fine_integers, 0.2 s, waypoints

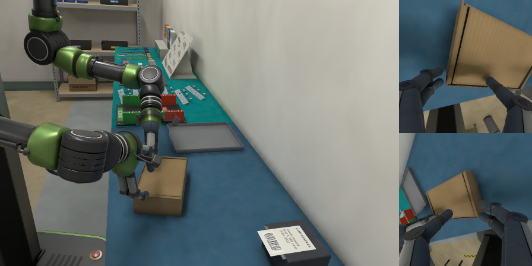R 412 -114 114, 24 46 -85, -17 -85 -50, 47, tips 0 -32 146, 12 33 147, -12 31 147. L 389 56 63, 5 -25 -97, 19 -95 26, 78, tips 0 46 145, 12 -49 146, -12 -48 147. Base. Camera 551 -701 543, -3 89 -45, 100 7 7
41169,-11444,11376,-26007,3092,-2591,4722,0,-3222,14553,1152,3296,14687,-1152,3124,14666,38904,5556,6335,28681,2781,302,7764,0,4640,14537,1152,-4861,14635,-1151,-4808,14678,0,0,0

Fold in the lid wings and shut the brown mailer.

43993,-13159,11774,-25002,4643,-3475,2655,0,-2022,14553,1151,2096,14687,-1152,1924,14666,41217,5636,10212,27968,1492,116,7987,0,4940,14537,1152,-4828,14712,-1151,-4756,14679,8,-7,0
